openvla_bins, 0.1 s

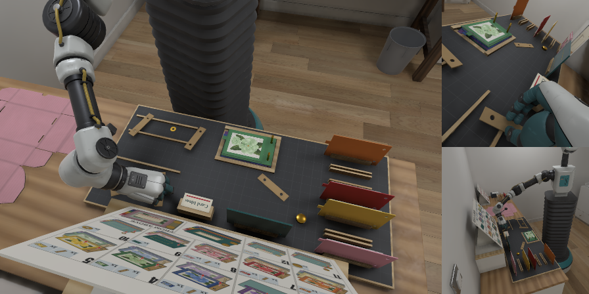R -166 113 746, 8 40 91, 99 6 -11, 7, tips 15 36 124, 23 57 125, 7 60 125, -9 40 59, -21 40 53. Base. Camera 725, -3 -53 -85

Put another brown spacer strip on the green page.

128 126 125 128 128 128 0 128 128 128 128 128 128 128 128 128 128 128 128 128 128 128 128 128 128
